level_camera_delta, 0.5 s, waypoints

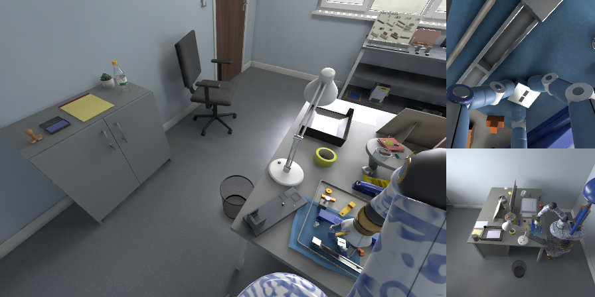R 437 744 236, 0 100 -1, 37 1 93, 22, tips 0 -16 143, 19 7 145, -19 8 145. Base. Head 31 46. Camera 764, 0 72 70, 100 0 0

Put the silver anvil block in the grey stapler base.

R500456500500500500485t500510495i477493488m522491488 B500500501
